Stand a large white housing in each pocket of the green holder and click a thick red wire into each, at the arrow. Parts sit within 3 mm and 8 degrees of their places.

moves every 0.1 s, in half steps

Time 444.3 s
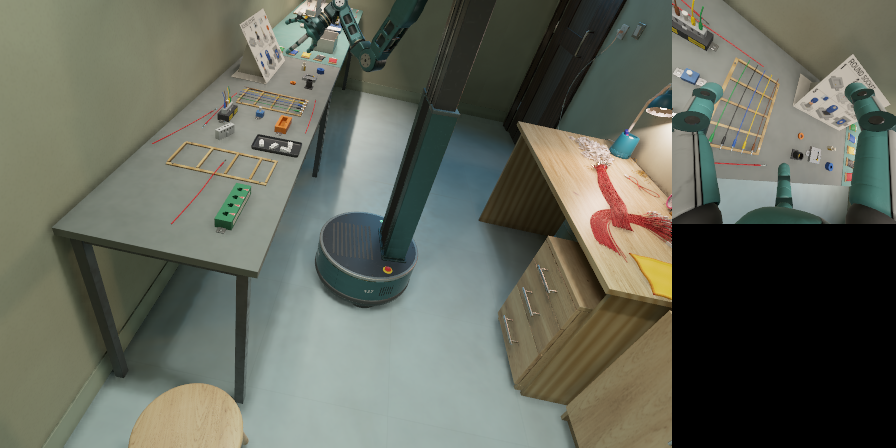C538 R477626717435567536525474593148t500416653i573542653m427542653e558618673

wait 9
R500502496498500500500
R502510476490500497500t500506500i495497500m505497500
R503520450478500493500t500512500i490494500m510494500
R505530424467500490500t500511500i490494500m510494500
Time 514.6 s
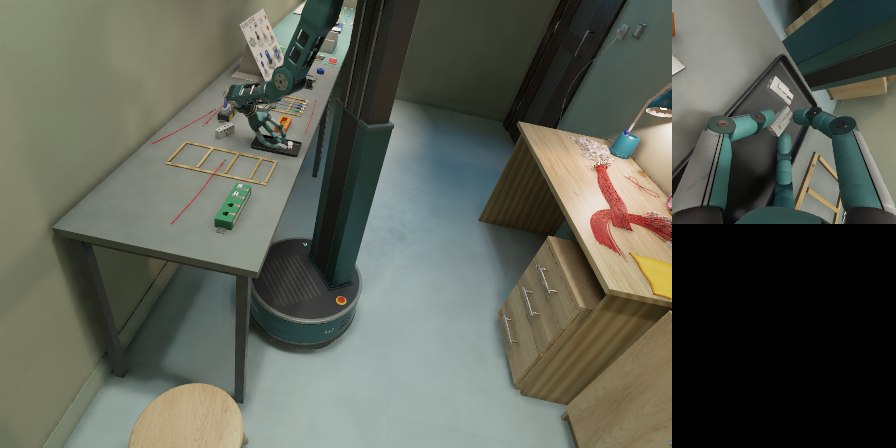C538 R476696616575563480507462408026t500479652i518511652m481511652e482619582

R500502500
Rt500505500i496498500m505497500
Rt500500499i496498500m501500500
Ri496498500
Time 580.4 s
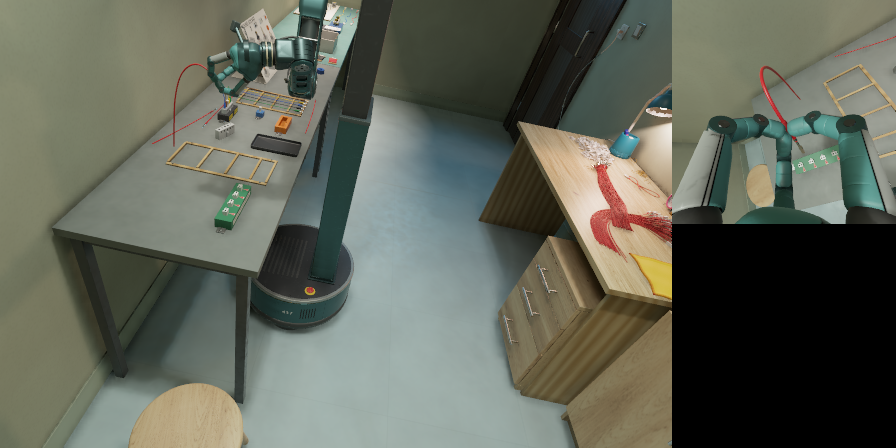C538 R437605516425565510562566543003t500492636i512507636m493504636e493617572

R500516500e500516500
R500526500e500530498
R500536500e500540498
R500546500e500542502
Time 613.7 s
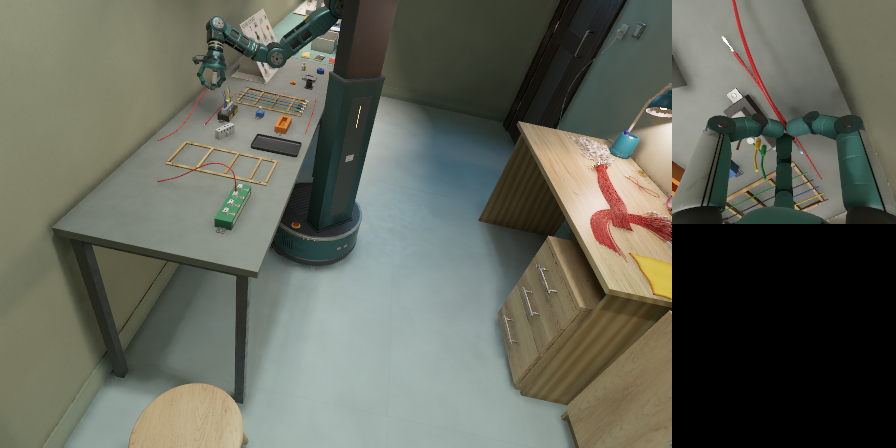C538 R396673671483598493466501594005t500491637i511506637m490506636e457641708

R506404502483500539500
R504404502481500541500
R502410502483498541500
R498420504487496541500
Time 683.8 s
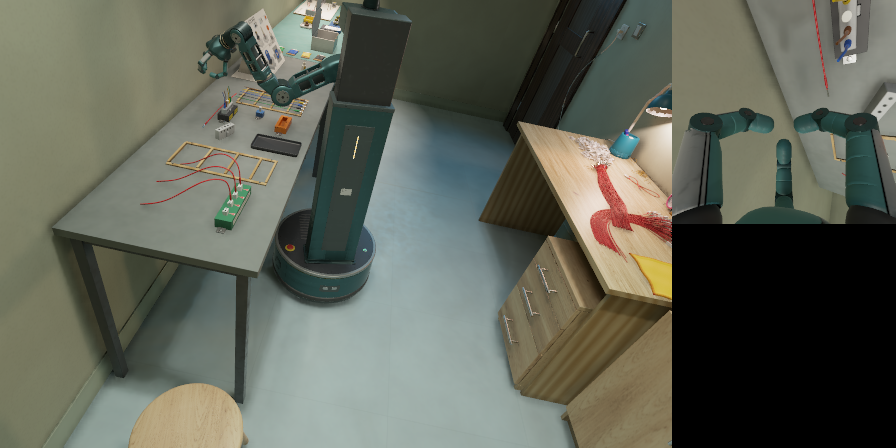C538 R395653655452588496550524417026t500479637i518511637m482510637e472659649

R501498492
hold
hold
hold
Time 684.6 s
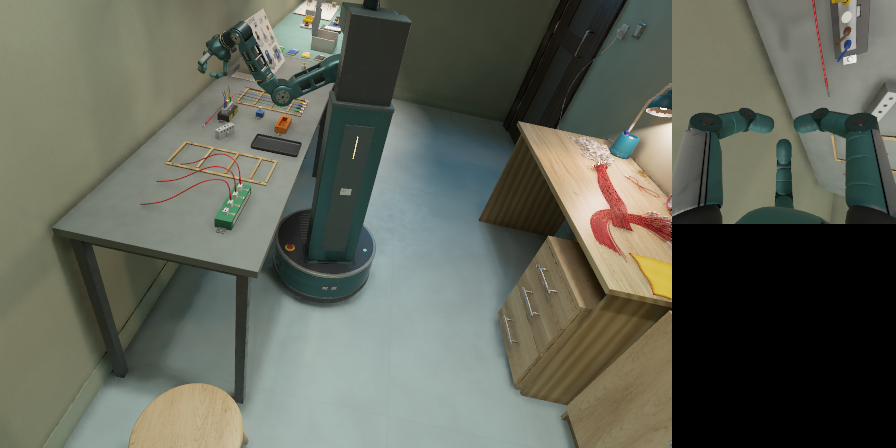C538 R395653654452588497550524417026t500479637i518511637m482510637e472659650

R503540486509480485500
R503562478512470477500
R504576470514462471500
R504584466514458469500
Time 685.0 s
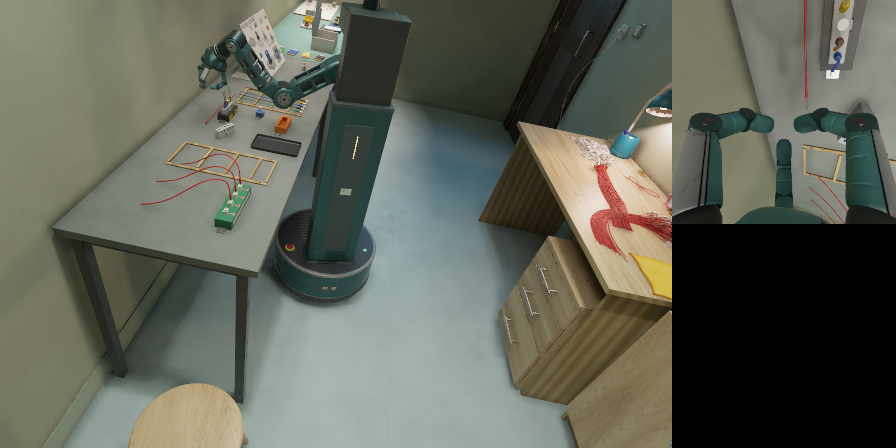C538 R397668649471596496573519434026t500479637i518511637m482510637e473661650

R504588466514456469500
R504590466512456469500
R504588466510458471500
R504572472506464476500
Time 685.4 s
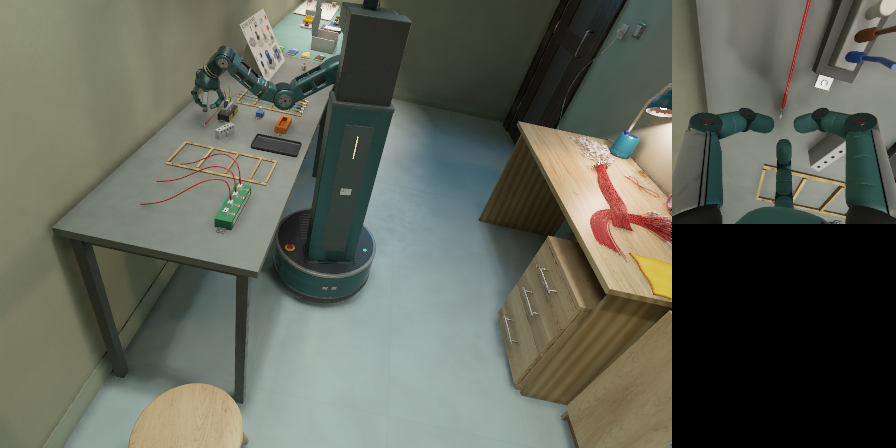C538 R398687642495600499593505462026t500479637i518511637m482510637e474662649

R503552480503474484500
R503526490501488492500
R502508496500496498500
R500498500
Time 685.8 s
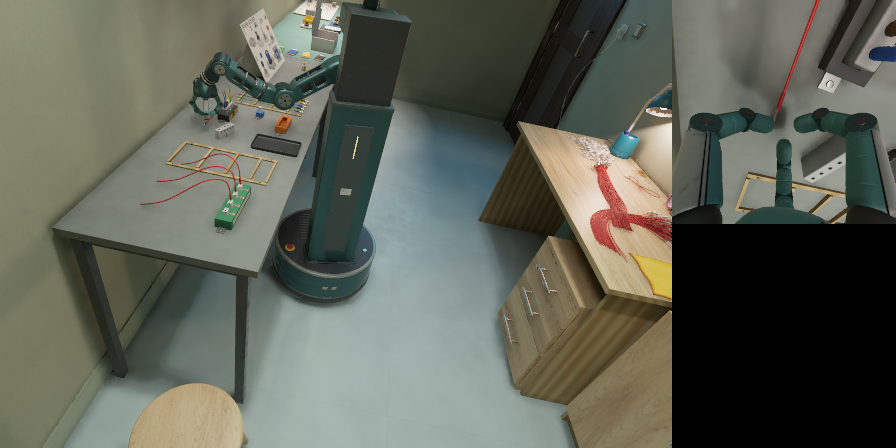C538 R399692640501600500596499471026t500479637i518511637m482510637e474661648

hold
hold
hold
R497510508t500501500i499500500m501500500
R497522514t500503500i498499500m502499500
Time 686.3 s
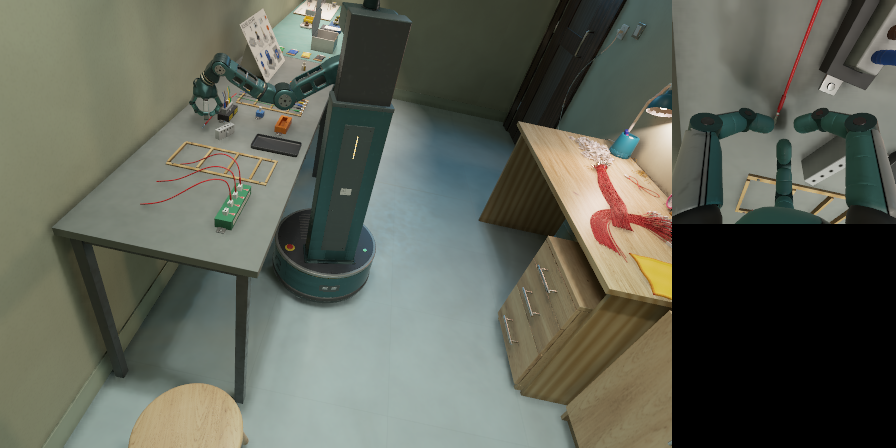C538 R398694641500600500596500471025t500479637i518510637m482510637e474662649

R497534518500500502500t500502499i497498498m503498498
R497540520t500502500i498499500m501499500
R499536514t500501499i498499499m502499499
R500526506t500501501i500500501m500500501
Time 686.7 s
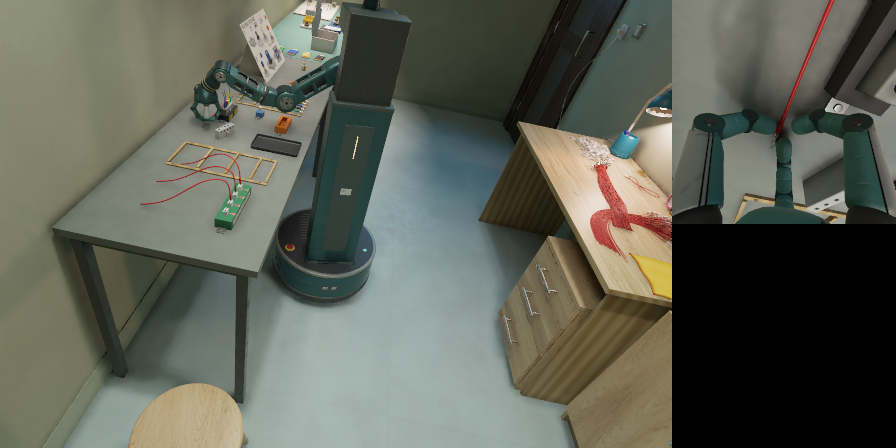C538 R398701644500600500596500471020t500481636i516509636m484509636e476665651

R500518502
R500514502
hold
R500504500t500499500
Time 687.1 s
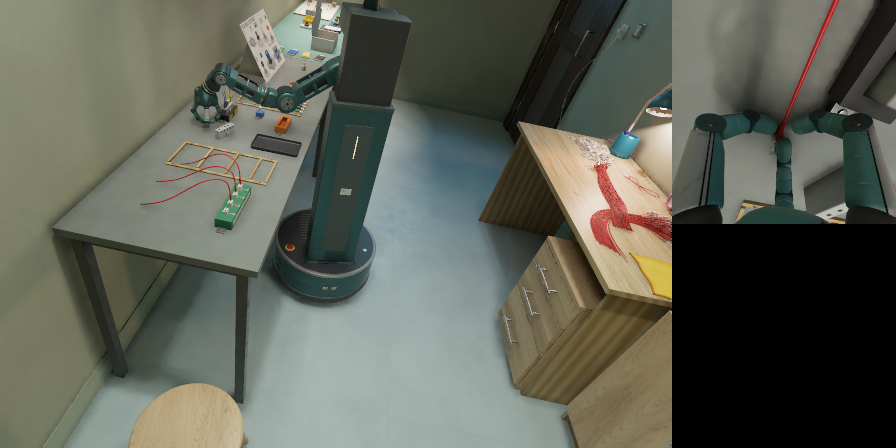C538 R398703644499600500596501471020t500482637i516509636m484509636e477666651

Rt500503500i498499500m502499500
Rt500505500i496498500m504498500
Rm504498500
Rt500504500i496498500m504498500
Rt500504500i496498500m504498500
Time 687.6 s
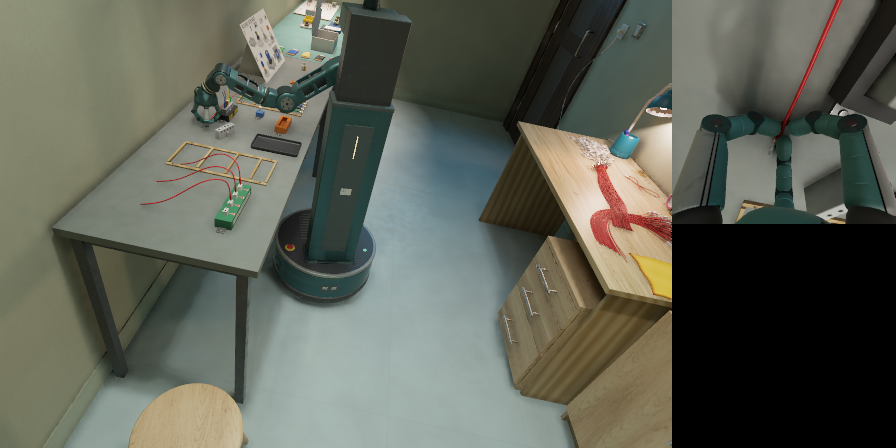C538 R397703644499600500596501471011t500487636i512507636m488507636e477666651

Rt500499500i496498500m499500500
Ri496498500
Ri496498500
Ri496498500
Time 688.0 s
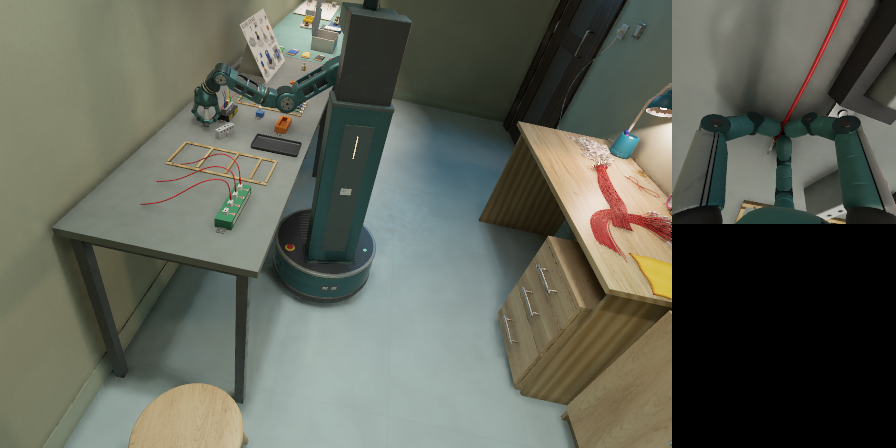C538 R397703644499600500596501471008t500487636i508505636m488507636e477666651

Rt500501500i500500499m501499500
Rt500503499i498499498m504498498
Rt500504498
Ri496498497
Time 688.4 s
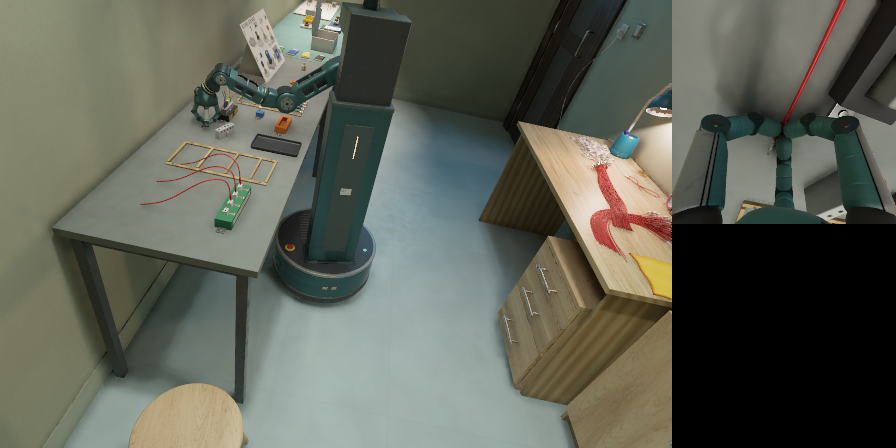C538 R397703644499600500596501471006t500487636i508504636m489506635e477666651

hold
hold
R500496500
R500488500
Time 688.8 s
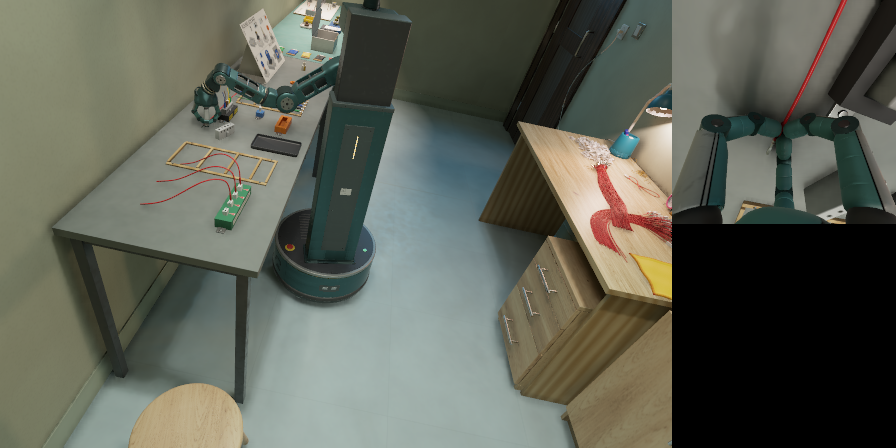C538 R398703644499600500596501471006t500488635i507504636m489506635e476666651

R500476500
R500470500
R500466498
R500466498
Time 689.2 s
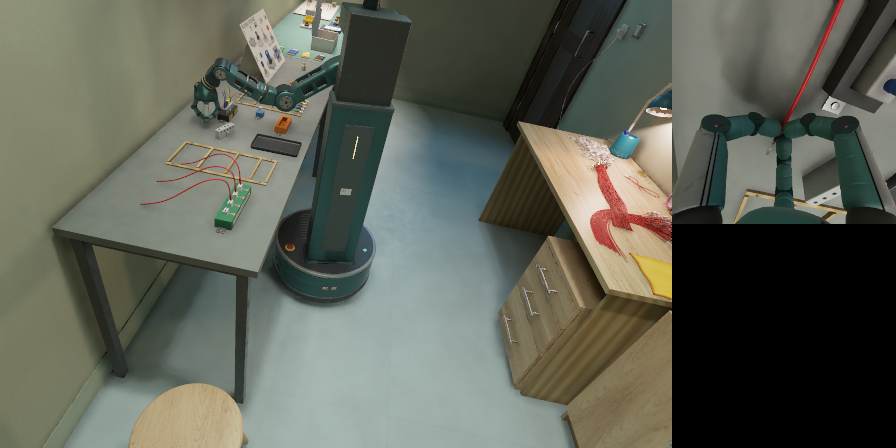C538 R397697644499600500596501471005t500488635i507504636m489506635e475664651

R500478500
hold
hold
hold
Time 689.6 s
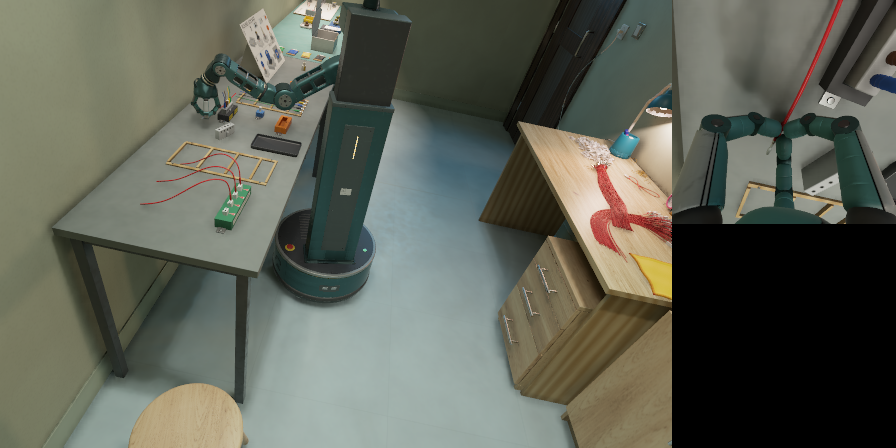C538 R397695644499600500596501471005t500488635i507504636m489506635e474663651

R502472500500500504500
R502442500497500510500
R502412500497500516500
R502394500497500518500
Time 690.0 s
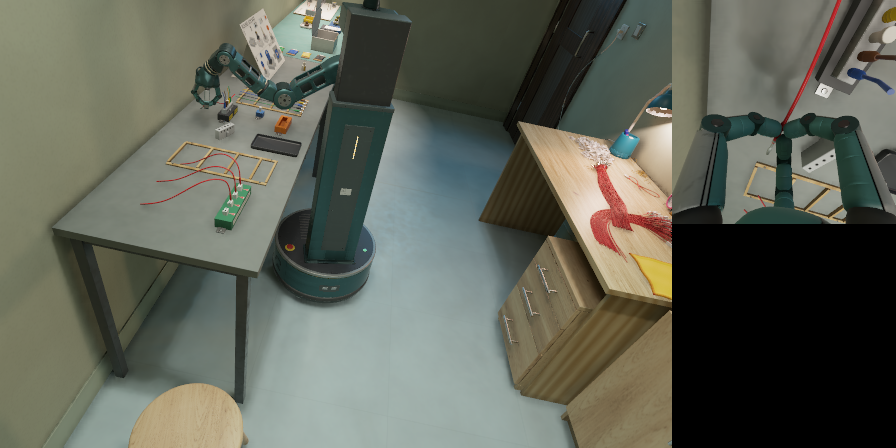C538 R397680644490600498595509471005t500488635i507504636m489506635e474662651

R502382500497500520500
R502384500497500520500
R502384500495502522500
R500388498491506521500
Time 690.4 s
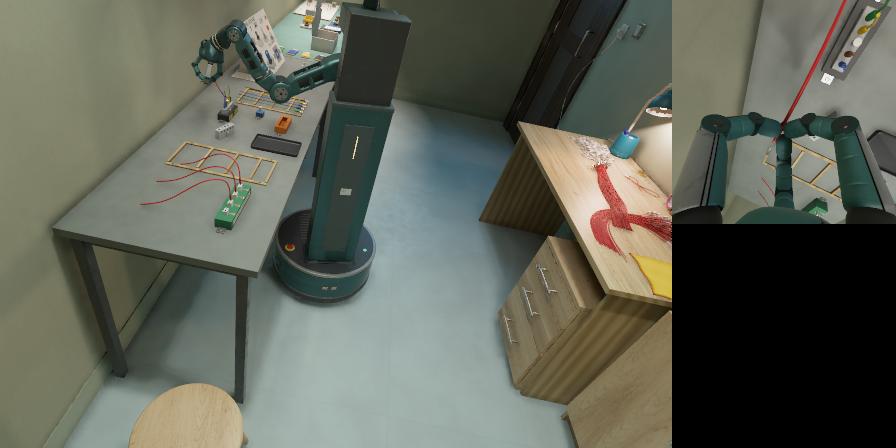C538 R397658644476597496593521470005t500488635i507504636m489506635e470656650

R498414498481512517500
R494446498469518514500
R492476497463522510500
R492494495462522506500
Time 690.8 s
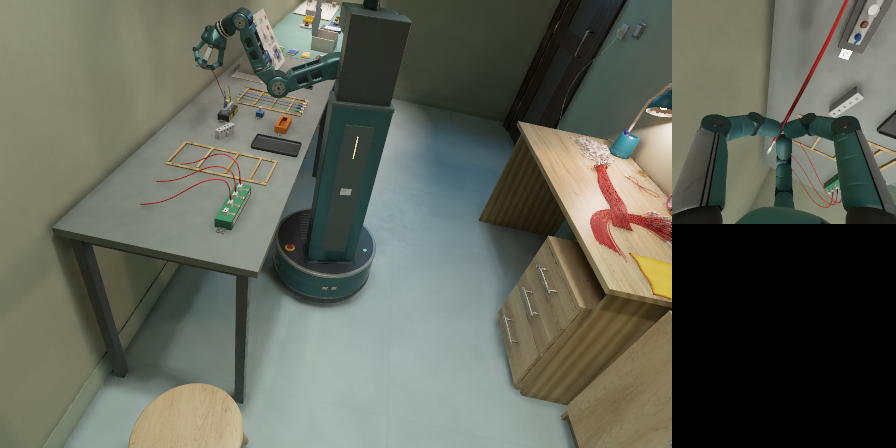C538 R396644643463590478584522451005t500488635i507504636m489506635e467651652

R492502497462522506500
R492502497464522506500
R492502497464522504500
R492502497462522504500t500502499i496497496m502500499
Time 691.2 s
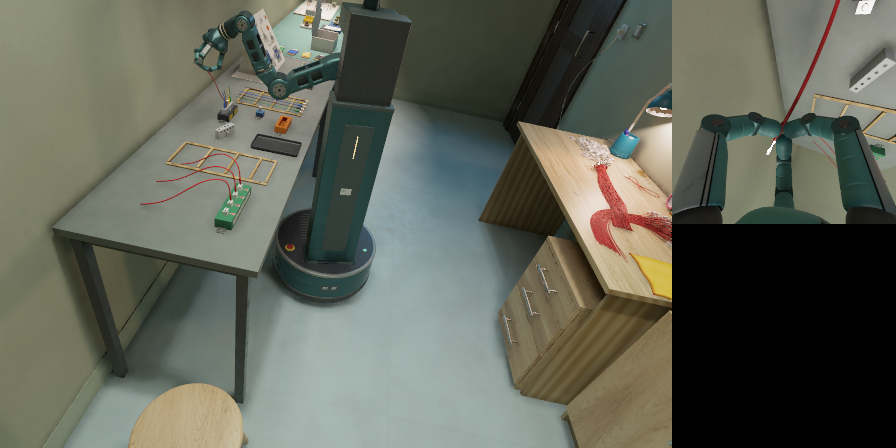C538 R394645641455580460574509433005t500488635i507504636m489506635e468655656

R494502500462522502500
R494504502462522502500
R494502502462522502500
R494502502462522500500
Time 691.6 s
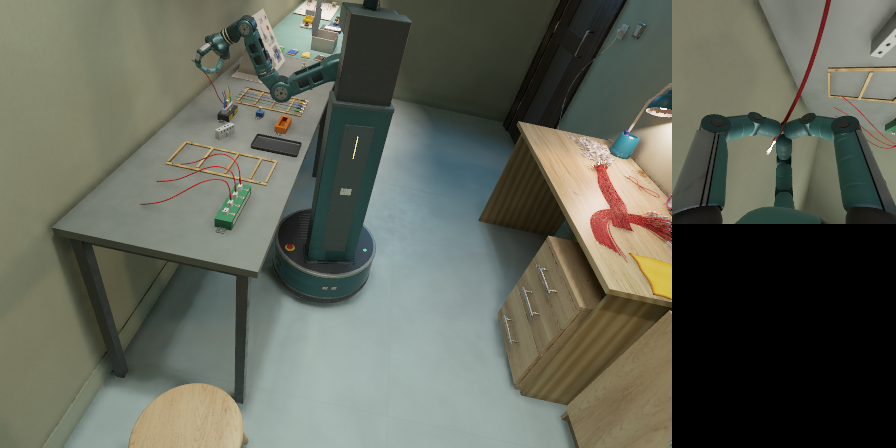C538 R392645641446566447562488422005t500487635i507504636m489506635e471659660

R494504502462522500500
R494504504462522500500
R494504504462522500500
R494502506462524498500
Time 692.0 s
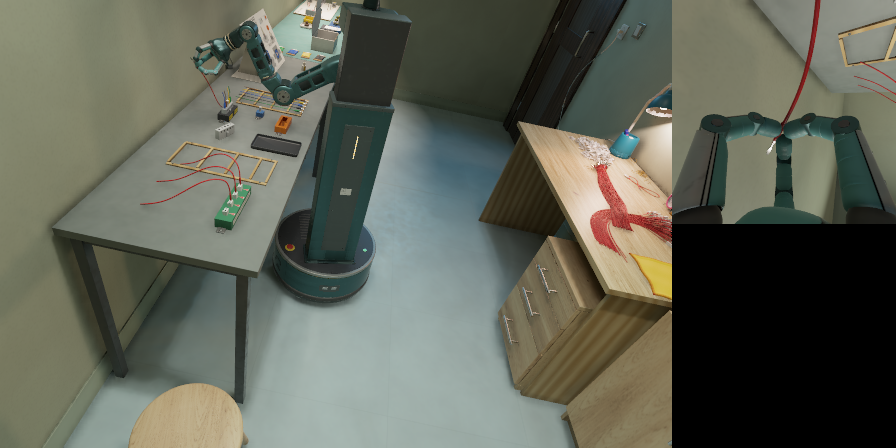C538 R390645642437550440548465420005t500487635i507504636m489506635e473663663

R496504506462522498500
R496502506462522498500
R496502506462522498500
R493502508462522496500
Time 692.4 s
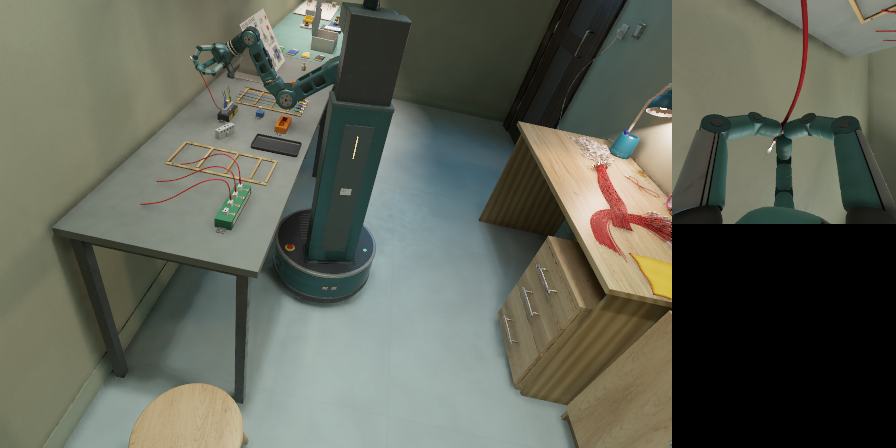C538 R389645643428534440534442426005t500487635i507504636m489506635e477667664

R495502508462522496500i496496496m502500499
R495500510462522496500
R495500510462522496500
R495500510462522496500
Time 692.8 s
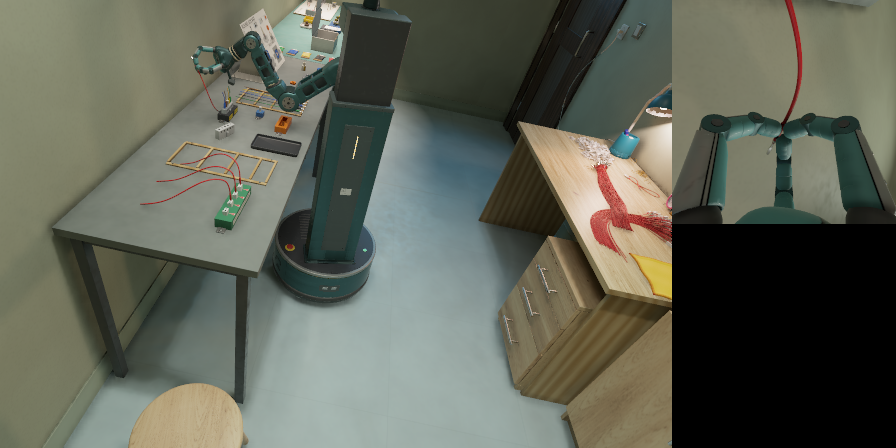C538 R388645645419520445521422441005t500487635i507504636m489506635e479671666

R495500510462522494500
R497500510462522494500
R497498510464522494500
R497500510464522494500i496496496m502500500
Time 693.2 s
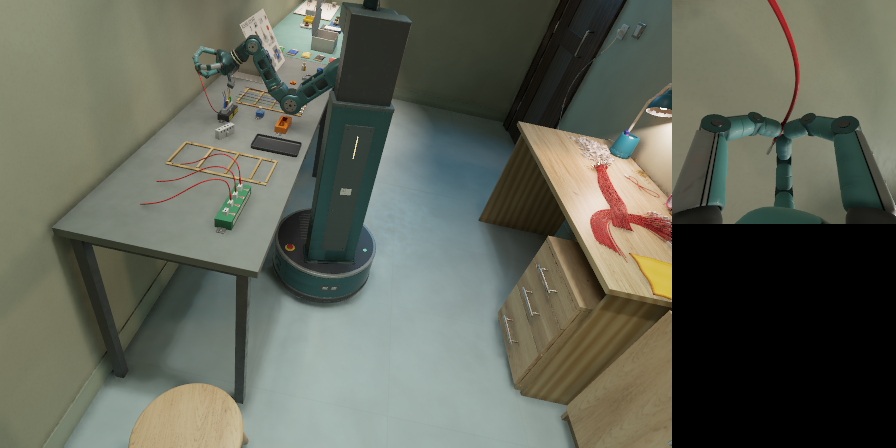C538 R387645648411510456508407463005t500487635i507504636m489506635e482673666

R497500512462522494500i496496496m502500500
R497500512462522494500i496496496m502500500
R497498512462522492500i496496496m502500499
R497500510462522492500i496496496m502500499
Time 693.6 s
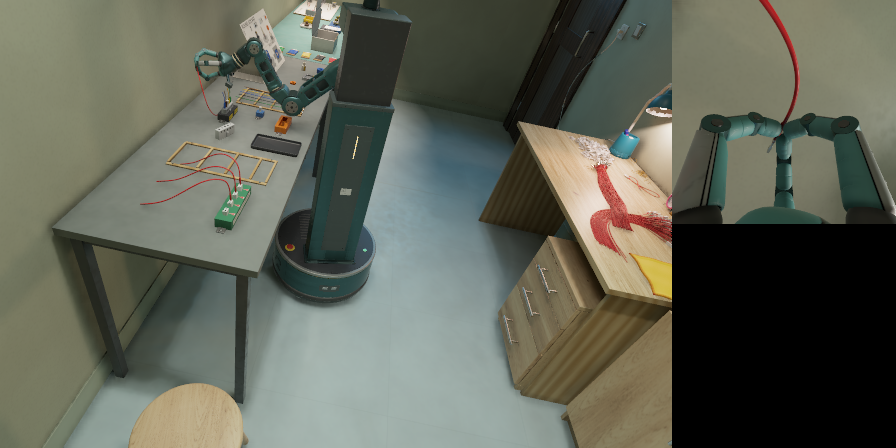C538 R386644651405504469499400490005t500487635i507504636m490506636e483675666

R499500510462522492500i496496496m502500499
R499500510462522492500i496496496m502500499
R499500512463520490500i496496496m502500499
R499502512463520490500i496496496m502500499
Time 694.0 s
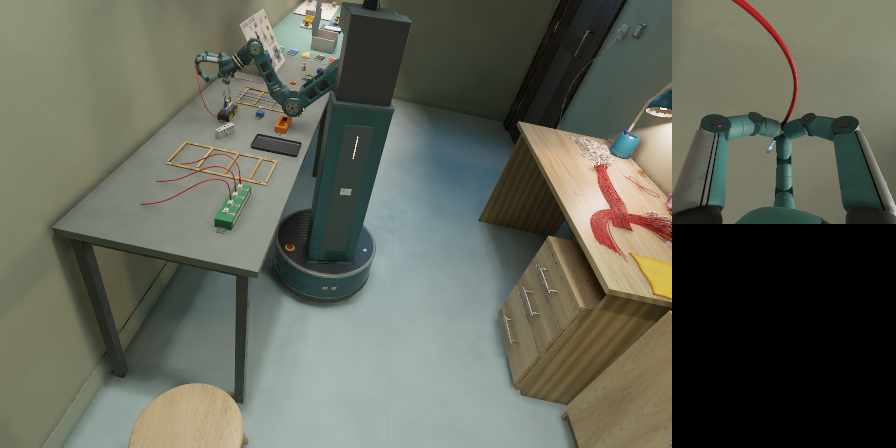C538 R385645653401504484493402519005t500487635i507504636m490506636e484675665

R499502512463522490500i496496496m502500499
R501502510463522490500i496496496m502500499
R501502510463520488500i496496496m502500499
R501502510465520488500t500502500i496496496m502500499
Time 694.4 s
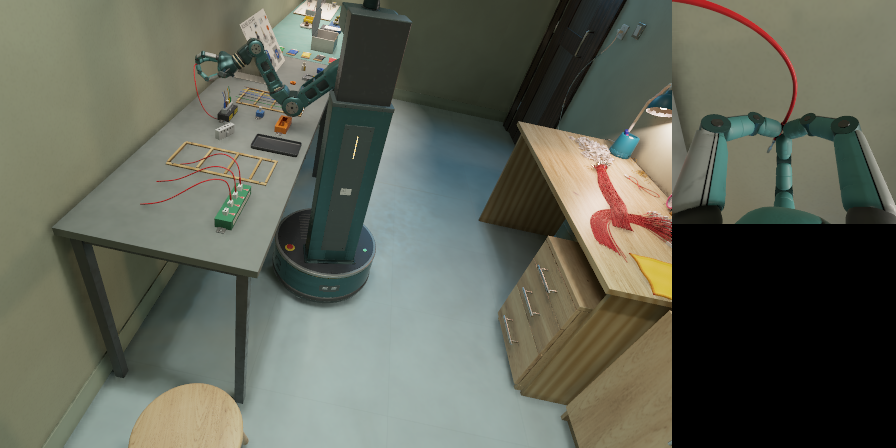C538 R385645656401510498490412547005t500487635i507504636m490506636e484675665

R501504510465520488500i496496496m502500499
R501504510463520488500i496496496m502500499
R503502510463522486500i496496496m502501499
R503502510465522486500i496496496m502501499
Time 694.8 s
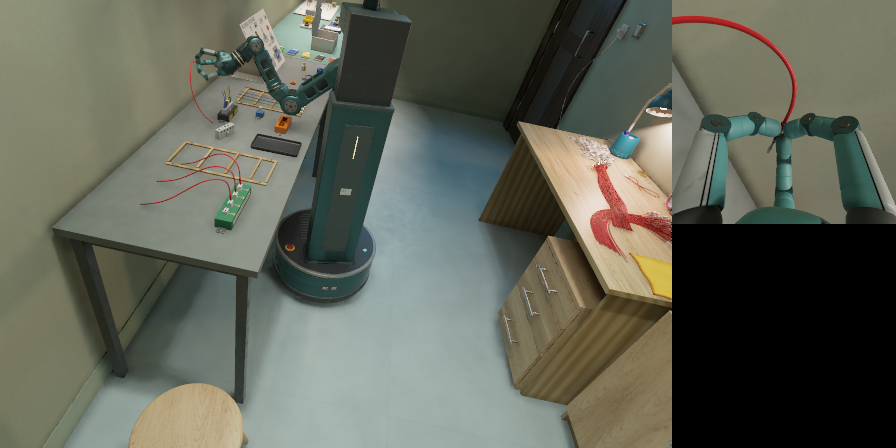C538 R386646659403521510492429570005t500487636i507504636m490506636e482674665

R503504510465520484500i496496496m502501499
R503506510465520484500i496496496m502501499
R503504508465520484500i496496496m502501499
R505504508465520484500i496496496m502501499
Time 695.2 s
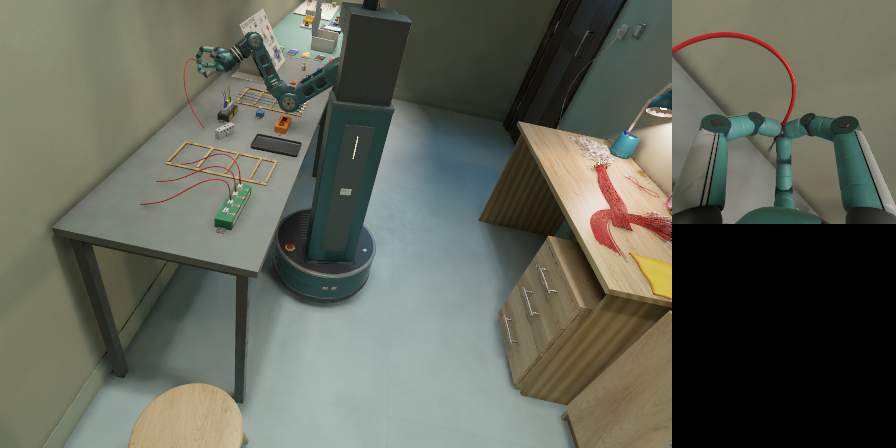C538 R387648661408537517496451587005t500487636i507504636m490506636e480671666

R505502508465520482500i496496496m502501499
R505500508465520482500i496496496m502501499
R505498508465522482500i496496496m502501499
R506498506467520484500i496496496m502501499
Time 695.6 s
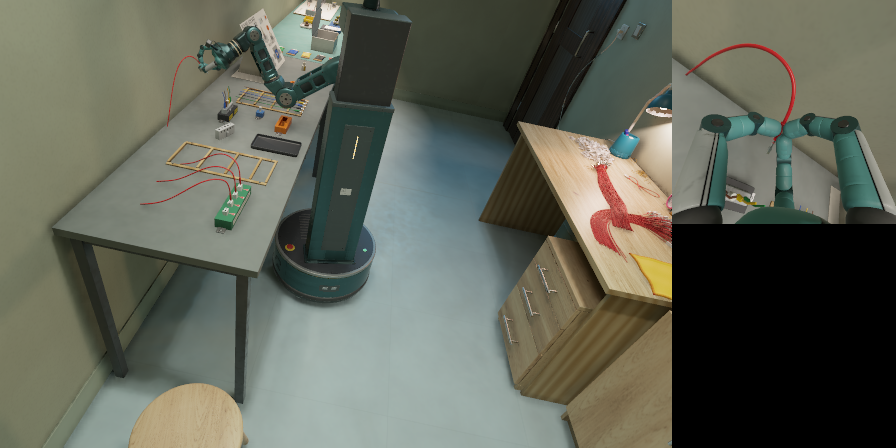C538 R388649663417553519506476597005t500487636i507504636m490506636e477667667

R504498502481512491500i496496496m502501499
Rt500503499i496496496m502501499
Ri496496496m502501499
R500498500500500500500i496496496m502501499
